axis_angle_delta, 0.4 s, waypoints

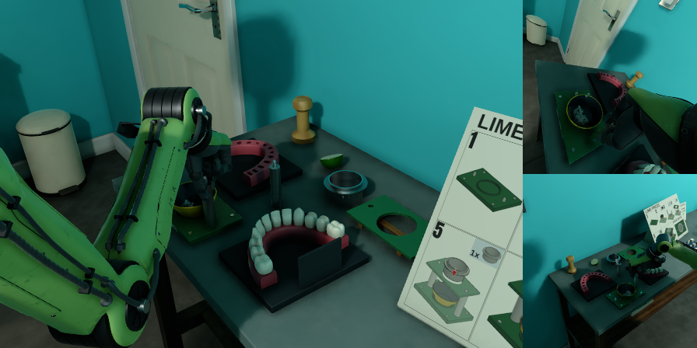R 598 -185 89, 1 -1 -100, 100 -8 1, 6, tips 15 31 125, 17 60 126, 7 44 70, -10 41 61. Base. Camera -161 -483 589, 83 22 -51, 22 -97 -7

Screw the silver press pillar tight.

position: 0.0 0.1 0.0; gripper: 1.3; thumb: -0.4 -0.4 0.0; index: 0.4 0.5 0.0; middle: 0.0 0.0 0.0; ring: 0.0 0.0 0.0
base: 0.0 0.0 0.0
